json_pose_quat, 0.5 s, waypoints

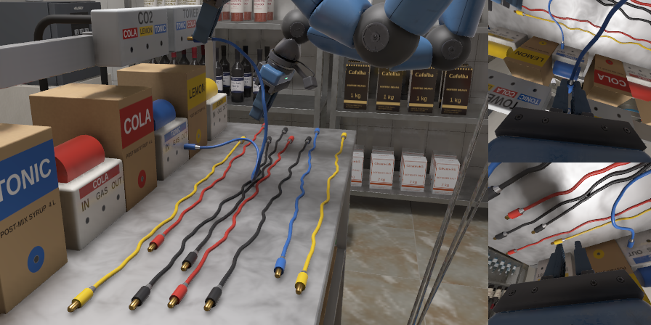R 536 -190 94, 41 -9 -91, 21 98 0, 21. L 594 36 293, 41 -15 -90, 0 99 -16, 12. Base. Camera 263 974 364, 24 -92 -31, -97 -26 0
{"right": {"position": [0.536, -0.190, 0.094], "rotation": [0.214, 0.103, 0.971, -0.021], "gripper": 0.021}, "left": {"position": [0.594, 0.036, 0.293], "rotation": [0.210, -0.017, 0.974, -0.079], "gripper": 0.012}, "base": [0.000, 0.000, 0.000]}

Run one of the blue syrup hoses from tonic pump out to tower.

{"right": {"position": [0.494, -0.253, 0.101], "rotation": [0.214, 0.145, 0.965, -0.032], "gripper": 0.022}, "left": {"position": [0.609, -0.007, 0.309], "rotation": [0.210, -0.016, 0.974, -0.080], "gripper": 0.000}}
